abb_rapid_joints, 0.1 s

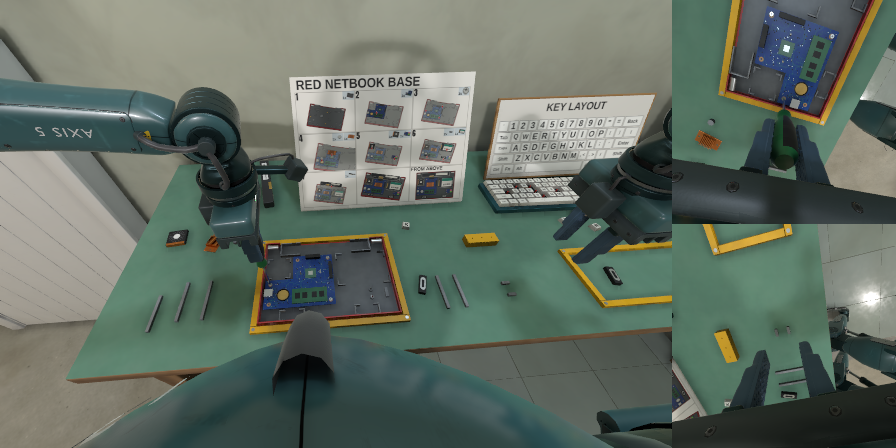R joints 83 91 -75 124 -86 96 -57, 324 -393 975, 0 0 -100, -100 0 0, 34. L joints 107 35 -106 118 -81 78 -6, 377 102 954, 0 0 -100, -100 -7 0, 22. Torso joints 372. Base. Head -5 48. Camera 108 -7 1298, 67 -6 -74, -9 -100 0
T_ROB_R: MoveAbsJ [82.5,91.2,-75.3,124.1,-85.9,95.8,-57.1], vmax, fine, tool0;
T_ROB_R: g_MoveTo 34.1;
T_ROB_L: MoveAbsJ [106.7,34.7,-105.7,117.5,-80.6,78.3,-5.9], vmax, fine, tool0;
T_ROB_L: g_MoveTo 22.2;
Set_torso [372.0];
Set_base [0.0,0.0,0.0];
Set_head [-4.9,48.0];

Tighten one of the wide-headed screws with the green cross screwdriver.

T_ROB_R: MoveAbsJ [82.6,91.1,-75.2,124.1,-85.8,95.9,-57.1], vmax, fine, tool0;
T_ROB_L: MoveAbsJ [104.9,35.2,-104.1,117.3,-81.5,79.5,-36.5], vmax, fine, tool0;
T_ROB_L: g_MoveTo 0.0;
Set_base [-0.1,0.0,0.0];
